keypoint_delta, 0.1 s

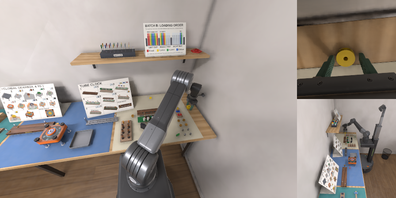R 401 706 684, 0 100 0, 14 0 -99, 60. Base. Head -9 41. Camera 723, 0 66 75, 100 0 0

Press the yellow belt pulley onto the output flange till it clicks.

R500505500499501500500500500
